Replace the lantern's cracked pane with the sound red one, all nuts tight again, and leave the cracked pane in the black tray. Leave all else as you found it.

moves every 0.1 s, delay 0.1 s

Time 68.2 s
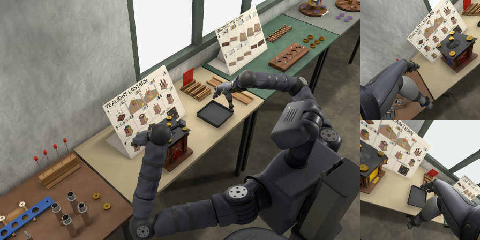C545 R546759539500600500441500581096t515488623i521606624m504606625r487607622l472604602e629742548 L467747457500600500559500419096t515512623i521394624m504394625r487393622l472396602e465758386

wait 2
Ri501500500r500489501l500498501
Ri502500500m501500500r500458494l502476507
Rm502500500r502436467l506446496
Rr503448447l507438468
Ri501500500r502475456l504461454
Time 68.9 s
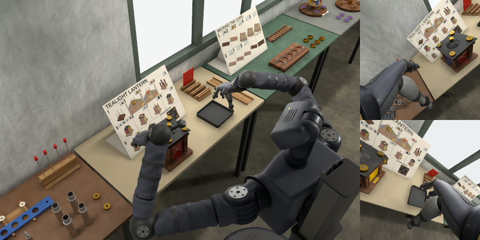C545 R546759539500600500441500581096t515488623i523605624m505606625r488564614l474578609e629742548 L467747457500600500559500419096t515512623i521394624m504394625r487393622l472396602e465758386

Rl502488462
Rl500500484
Rr500501495l501500495
hold
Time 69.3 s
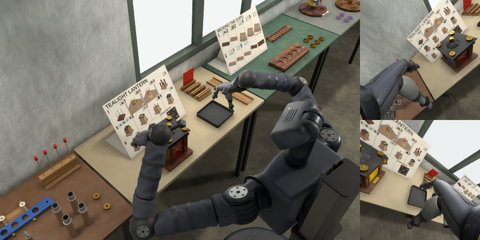C545 R546759539500600500441500581096t515488623i524605624m506606625r490539571l478539563e629742548 L467747457500600500559500419096t515512623i521394624m504394625r487393622l472396602e465758386

R500501498499500500500
R499502496497499501500l500501499
R499503493495499502500e503499500
R499504491493499502500e505496500
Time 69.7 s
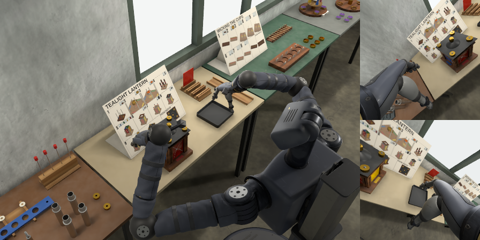C545 R546759538500600498440501580096t515488623i524605624m506606625r490540567l479539560e629743548 L467747457500600500559500419096t515512623i521394624m504394625r487393622l472396602e465758386

R499505488491498503500e507497500
R498505485489498503500e509499501
R499505481486499504500e508498500
R499504478484499504500e509498500
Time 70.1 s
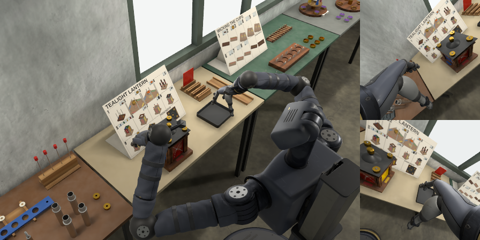C545 R545761532496599485438509578096t515488623i524605624m506606625r490540566l479539560e632742548 L467747457500600500559500420096t515512623i521394624m504394625r487393622l472396602e465758386

R499504475481499504500e510498500
R500502473478500505500e512500500
R501498470476502505500e513499500
R502495468473503505500e515497499
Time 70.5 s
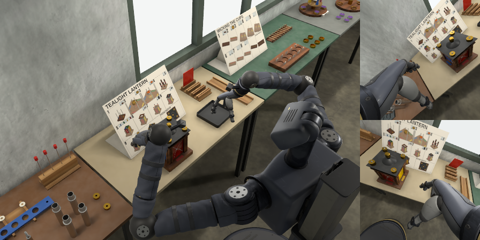C545 R544762522491592463437523574096t515488623i524605624m506606625r490540566l479539560e637741548 L467747457500600500559500419096t515512623i521394624m504394625r487393622l472396602e465758386

R502491467470504504500e515497499
R502486468468506504500e517499499
R501480470465508504500e517497498
R500473473463510503500e516499498
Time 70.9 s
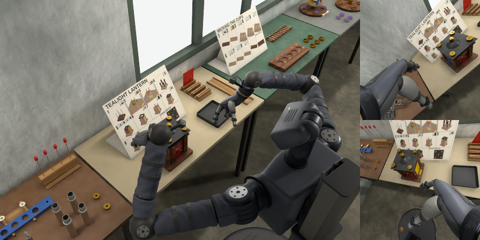C545 R544758505481564426438551560096t515488623i524605624m506606625r490540566l479539560e643740548 L467747457500600500559500419096t515512623i521394624m504394625r487393622l472396602e465758386

R499466477460512502500e518500498
R497461483457514501500e516499497
R495455490455515500500e516498497
R492449498452516498500e513497497
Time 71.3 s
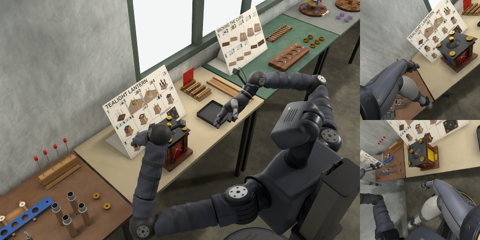C545 R543742494464513408445577532096t515488623i524605624m506606625r490540566l479539560e651739547 L467747457500600500559500419096t515512623i521394624m504394625r487393622l472396602e465758386

R489446508450518497500e510496497
R486446518447519496500e509498498
R485448528444518495500e505496498
R485452536442517493500
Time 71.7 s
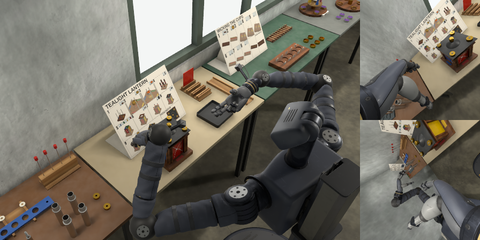C545 R538720496444460427450586491096t515488623i524605624m506606625r490540566l479539560e655737546 L467747457500600500559500419096t515512623i521394624m504394625r487393622l472396602e465758386

R484460543441517491500
R484470546440516490500
R486482546439515490500
R488494544440515490500
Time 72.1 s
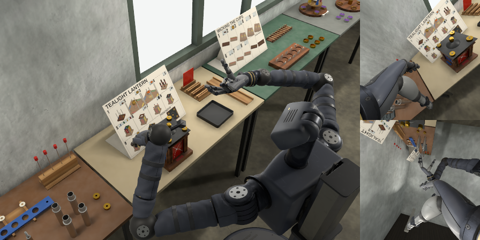C545 R530699518425434505449553433096t515488623i524605624m506606625r490540566l479539560e655735545 L467747457500600500559500419096t515512623i521394624m504394625r487393622l472396602e465758386

R490505541441515490500
R493514536443514491500
R496521530445515492500
R499526524447516492500
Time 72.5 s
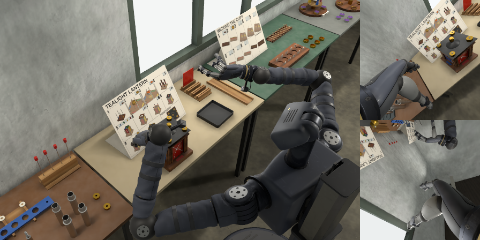C545 R526701538426478564436494423096t515488623i524605624m506606625r490540566l479539560e652731545 L467747457500600500559500419096t515512623i521394624m504394625r487393622l472396602e465758386

R502528517450516492500
R505528512453517493500
R507528506457518494500
R509527502460519495500
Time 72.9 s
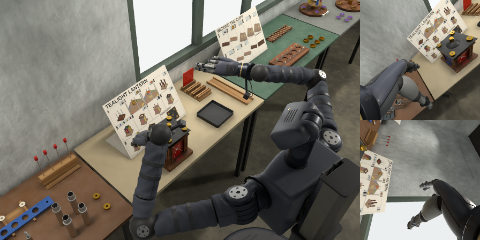C545 R527716547444540573419456462096t515488623i524605624m506606625r490540566l479539560e646731546 L467747457500600500559500419096t515512623i521394624m504394625r487393622l472396602e465758386

R511525498463519494500
R512522495466519494500
R513520493470519494500
R514518491473519494500
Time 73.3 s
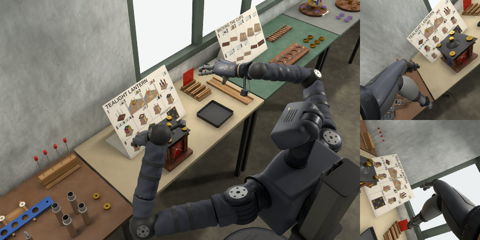C545 R532729546467580550411456512096t515488623i524605624m506606625r490540566l479539560e640729546 L467747457500600500559500419096t515512623i521394624m504394625r487393622l472396602e465758386

R515515490477518494500
R514513489480517494500
R514511490482515494500e489500500
R513509490485514494500e490500500
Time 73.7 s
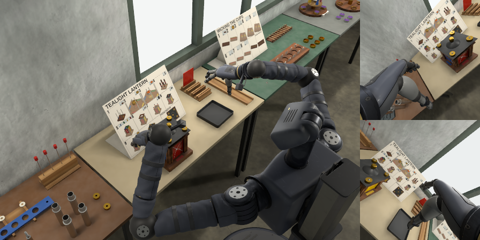C545 R539736541484596524417474549096t515488623i524605624m506606625r490540566l479539560e636728546 L467747457500600500559500419096t515512623i521394624m504394625r487393622l472396602e465758386

R512507491488512494500e490498499
R511505493490511495500e493498499
R509504494492509496500e494499499
R508503495494507496500e495498499
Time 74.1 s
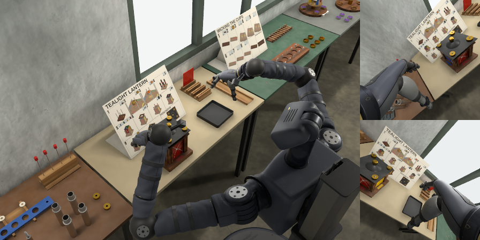C545 R545740536495600507427492567096t515488623i524605624m506606625r490540566l479539560e633728546 L467747457500600500559500419096t515512623i521394624m504394625r487393622l472396602e465758386

R506502496496505497500e496500500
R503501497498503498500e497500500
hold
R501500500
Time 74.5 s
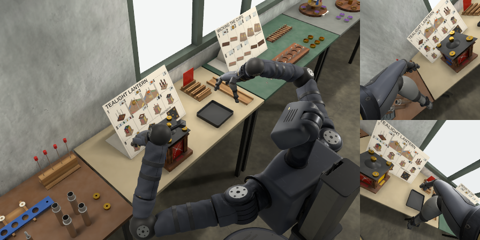C545 R548741534499600500432499573096t515488623i524605624m506606625r490540566l479539560e631728546 L467747457500600500559500419096t515512623i521394624m504394625r487393622l472396602e465758386

hold
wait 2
B501500504
B506500514
B512500529
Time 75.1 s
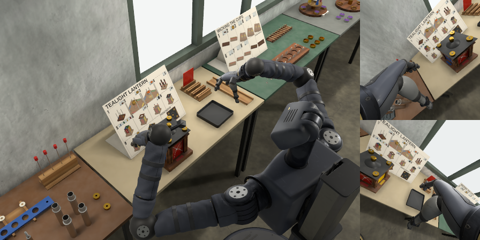C545 R548741534500600500432500573096t515488623i524605624m506606625r490540566l479539560e631727546 L467747456500600500560500420096t515512623i521394624m504394625r487393622l472396602e465758385

R497501500 L498501500 B517501544
B521501557
L499500498 B525502565
R499499499 L500500498 B527502569
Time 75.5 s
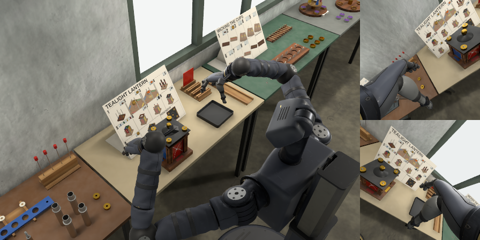C545 R529741532500600500424500564096t515488623i524605624m506606625r490540566l479539560e611728554 L459747445500600500569500428096t515512623i521394624m504394625r487393622l472396602e466758374

B528502570
B527502568
B525502563
B521501553
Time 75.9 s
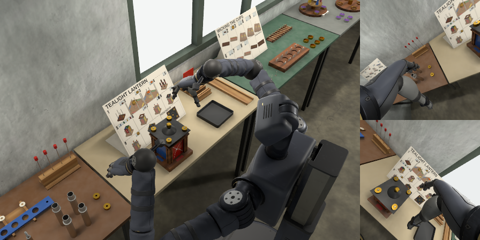C545 R499741523500600500412500547096t515488623i524605624m506606625r490540566l479539560e574727561 L449747423500600500583500444096t515512623i521394624m504394625r487393622l472396602e471758355

L501499500 B516501541
B510501527
R503499501 B505500513
R503499501 L501499502
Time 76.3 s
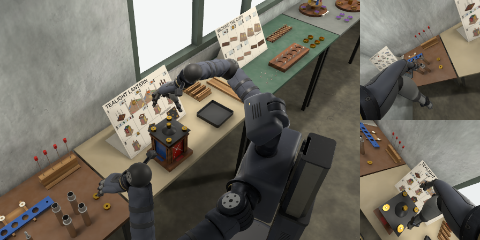C545 R481741514500600500406500535096t515488623i524605624m506606625r490540566l479539560e551727562 L444747408500600500589500455096t515512623i521394624m504394625r487393622l472396602e475758344

L501499502
hold
hold
hold
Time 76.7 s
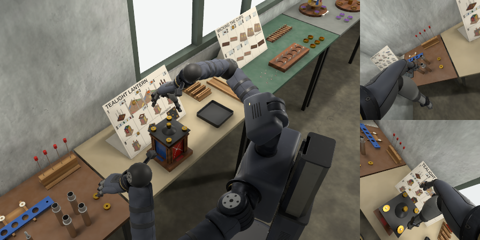C545 R481741514500600500406499535096t515488623i524605624m506606625r490540566l479539560e550727562 L445747408500600500589500455096t515512623i521394624m504394625r487393622l472396602e475758344

L500497500
Re501497502 L500493500e500493500
R500501500e501495503 L500489500e501488499
Re502493504 L501486500e501485499
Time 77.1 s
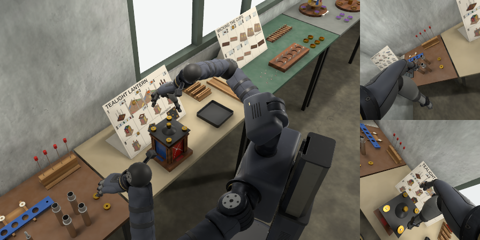C545 R481741514500600500406500535096t515488623i524605624m506606625r490540566l479539560e550727562 L444746408500600500589500455096t515512623i521394624m504394625r487393622l472396602e475757345

Re502493504 L501484500e500484500
Re502492503 L500483501e500483500
R500500501e502492503 L500484500e500483500
Re502493502 L500487500e500486500
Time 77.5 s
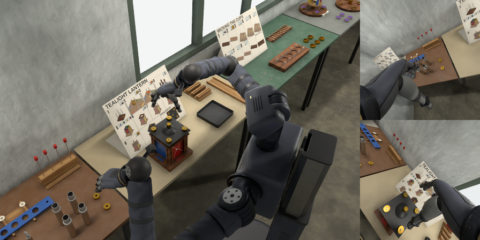C545 R481741513500600500406500535096t515488623i524605624m506606625r490540566l479539560e551724564 L445739408500600500589500455096t515512623i521394624m504394625r487393622l472396602e475750344

R501499500e501495502 L500490500e500490500
hold
hold
hold
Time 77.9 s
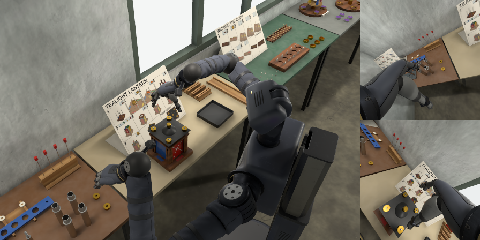C545 R481741514500600500406500535096t515488623i524605624m506606625r490540566l479539560e552721565 L444734408500600500589500455096t515512623i521394624m504394625r487393622l472396602e475745344

hold
hold
R504505500500509500500t500506501i500490501m500493500
R508511500500518500500t500512501i500485501m500488500e498492497
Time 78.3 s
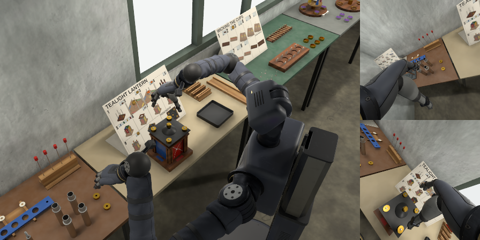C545 R481741514500600500406500535096t515488623i524605624m506606625r490540566l479539560e552722565 L444735408500600500589500455096t515512623i521394624m504394625r487393622l472396602e475746344

R513517500500528500500t500512501i500486500m500488500e501476495
R517521501500535500500t500513500i500489500m500488500e501463490
R519523501500540500500t500512500i500488500m500488500e497459484
R520524502500542500500t500513500i500487500m500488500e493460479
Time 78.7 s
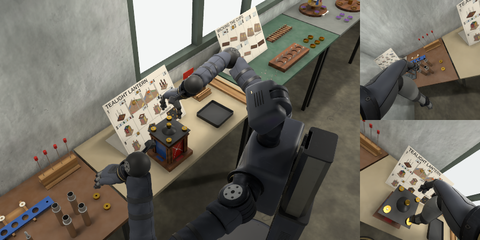C545 R488749514500600500432500573071t515503624i524587625m506591625r490540566l479539560e552713562 L444735408500600500589500455096t515512623i521394624m504394625r487393622l472396602e475746345

R519525502500543500500t500513500i500488500m500488500e491462475
R518526502500543500500t500511500i500495500m500488500e490464472
R518525501500541499500t500509500i500495500m500493500e490466469
R516523501500539499500t500502500m500495500e490469468
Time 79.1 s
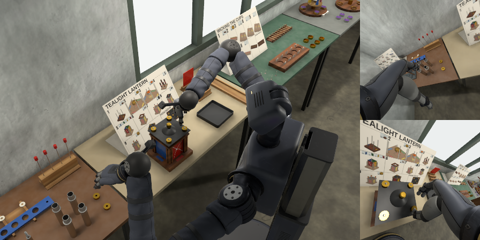C545 R496761515500600500488500599042t515518624i524575625m506575625r490540566l479539560e548696552 L444735408500600500589500455096t515512623i521394624m504394625r487393622l472396602e475746345

R512519501500532500500t500502500i500497500m500497500e492479475
R508514501500523500500t500503499m500497499e493493487
R504508501500512500500t501515497i499493499m500492498r500500497l500500498e495500496
R501503501500504500500t500503500i500498500m500498500r500500499l501500500
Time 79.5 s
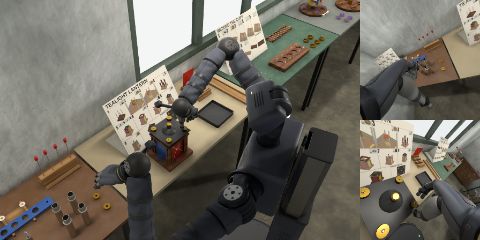C545 R501768515500600501530500595034t515522624i524571625m506571625r490540566l479539560e544688542 L444735408500600500589500455096t515512623i521394624m504394625r487393622l472396602e475746345

Rt501510498i500494499m500495499r500500498l500500498
Rt499493501i501504500m501504501r500500501l500500501
R500501499t500500501i500497500m500498501r500500501
R500506500499500500500t499499502i500497501m500497501
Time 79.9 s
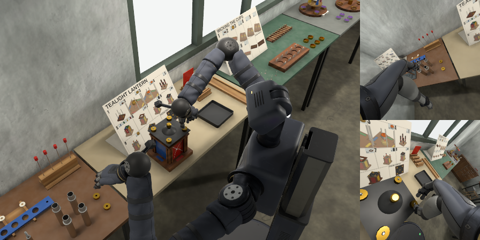C545 R501768515500600501531499595026t515528623i524568625m506568625r490540565l478539559e544688542 L444735408500600500589500455096t515512623i521394624m504394625r487393622l472396602e475746345

R500511500i500497501
R500514500t500504500i500496500m500495500
R501513500t500506500i500494500m500495500
R501509499m500495500
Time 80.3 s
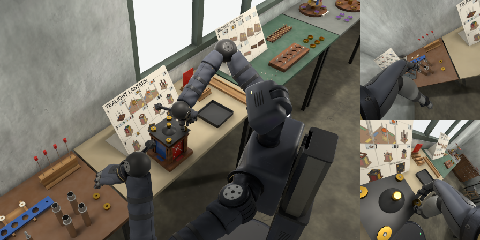C545 R501773515500600500531500595020t515529625i524564626m506563625r490540566l478539559e542690542 L444735408500600500589500455096t515512623i521394624m504394625r487393622l472396602e475746345

Rt500500499m500500499
R500501500t500507498i499497499m500497499
Rt501513496i499494497m500494497r500500497l501500498
R500500500500499500500t501515495i499494497m500493497
R500500500500498500500t501512497i499495498m500495498r500500497l501501497
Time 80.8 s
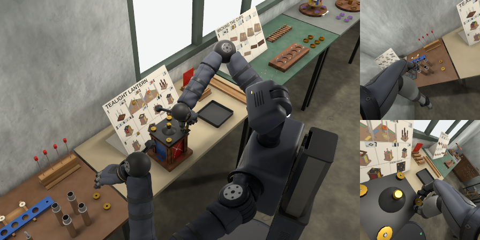C545 R501775515500600500532500595017t515530624i524562626m506562625r490540565l478539559e541691542 L444735408500600500589500455096t515512623i521394624m504394625r487393622l472396602e475746345

R500500500500496500500r500500497
R500499500500492500500i499494498l501500498
R500500500500484500500t500512497r500500497l500500498
R500500501500477500500m500494498r500500497l500500498
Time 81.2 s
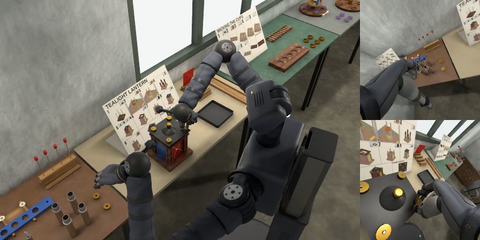C545 R501775515500600500525500597017t516531624i524562625m506562625r490540562l479540556e542691543 L444735408500600500589500455096t515512623i521394624m504394625r487393622l472396602e475746345

R500500501500475500500t500513496l500500498
R500500500500477500500i498494498r500501497l500501498e512497507
R500500500500486500500l500501498
Rt500514496l500501498
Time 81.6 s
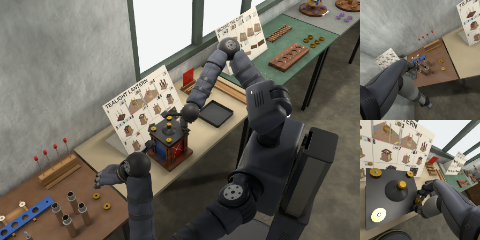C545 R501775515500600500495500600016t516530624i524561625m506562625r490540559l479540554e546690546 L445735408500600500589500455096t515512623i521394624m504394625r487393622l472396602e475746345

Ri499493498r500501499
Rl500501499
R500500500500498500500t500515496r500501499
R500500500500490500500m500493497r500501499
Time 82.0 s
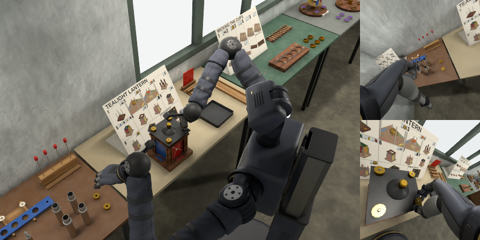C545 R501775515500600500486500599016t516531624i524562625m506562625r490541557l478542551e547690546 L444735408500600500589500455096t515512623i521394624m504394625r487393622l472396602e475746345

R500500501500480500500i498492498r499501499
R500500501499466501500t500515495r499501499
R500500501499455501500t500516495e536506528
R500500500500450500500
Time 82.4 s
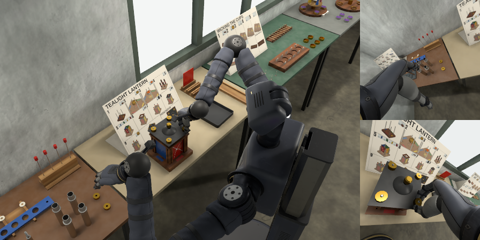C545 R501775515500600499450501587016t515531624i524561625m506562625r490542556l478542551e553691551 L444735408500600500589500455096t515512623i521394624m504394625r487393622l472396602e475746345

R500500500500449500500e547517532
R500500500500450500500
R500500500500451501500e546523524
R500500500500455501500
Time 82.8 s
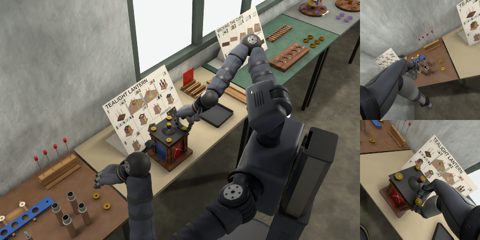C545 R501775515501600500408501538016t515530624i523561625m506562625r489543556l478542551e572697564 L444735408500600500589500455096t515512623i521394624m504394625r487393622l472396602e475746344

R500500500499460500500
R500500500499463500500e520518510
R500500500499465500500e512523510
R500500500500466501500e505530510
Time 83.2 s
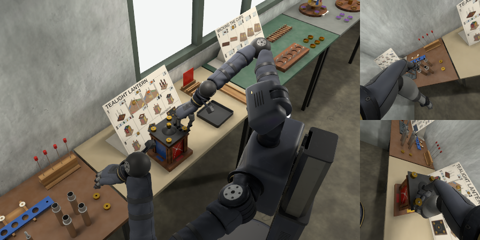C545 R501775515500600500404500471016t515531624i523561625m506562625r489543556l478542551e585705570 L444735408500600500589500455096t515512623i521394624m504394625r487393622l472396602e475746345

R500500500500465501500e499534510
R500500500500461500500e490537508
R500500500500458500500e483532505
R500500500500454500500
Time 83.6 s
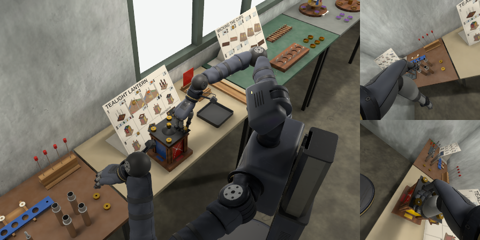C545 R501775515500600500433500425016t515531624i523561626m506562625r489543556l478542551e584719574 L445735408500600500589500455096t515512623i521394624m504394625r487393622l472396602e475746345

R500500500500451500500
R500500500500456500500
R500500500500465500500e471503493
R500500500500478501500
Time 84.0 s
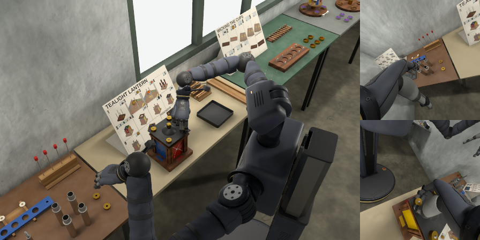C545 R501774515500600500493500400016t515531624i523561626m506562625r489543556l478542551e572726573 L444735408500600500589500455096t515512623i521394624m504394625r487393622l472396602e475746345

hold
hold
hold
R500500500500503499500t500514496i499493498m500494498
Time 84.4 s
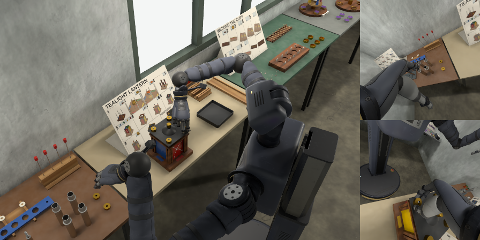C545 R501774515500600500506500400016t515531624i523562626m506562625r489543556l478542551e567726572 L444735408500600500589500455096t515512623i521394624m504394625r487393622l472396602e475746344

R500500500500507500500t500506498i500497499m500497499
R500500500500517500500t500499500i500501500m500501500
R500500500500527500500t500498500i500502500m500502500e522495505
R500500500500539500500t501497500i499503500m500503500
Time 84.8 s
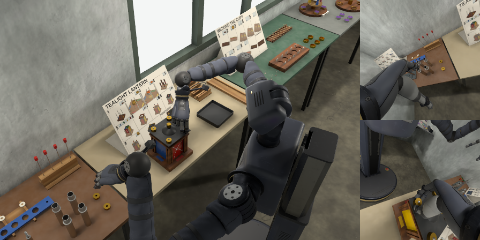C545 R501774515500600500493500400018t515530624i524562626m506563625r489543556l478542551e570726573 L444735408500600500589500455096t515512623i521394624m504394625r487393622l472396602e475746344

R500500500500548500500t501496500i499504500m500504500e534488504
R500499500500547500500
R501499499500542501500i500503500r500499502l500499501e522485500
R500499499500539501500r500499504l501498503
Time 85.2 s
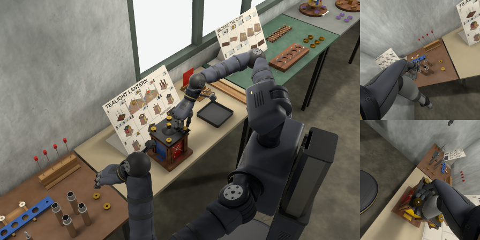C545 R501775515501600500430500429027t515525624i523567626m506567625r489543556l478542551e583722574 L445735408500600500589500455096t515512623i521394624m504394625r487393622l472396602e475746345

R500499500500539500500r500498507l501498506
R500500500500539500500t500501500l501499503e496486496
R500500500500539500500l500500502
R500500500500541500500r500500502l500500502e478483492
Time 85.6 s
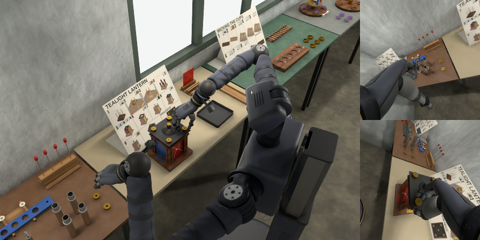C545 R501775515500600500402500479027t515525624i523568626m506567625r490540562l478540556e586716574 L444735408500600500589500455096t515512623i521394624m504394625r487393622l472396602e475746345

R499500500500545500500r500500502
R499500500500549500500
R499500499500553499500r500500502l500500502e446477477
R500500499500557499500
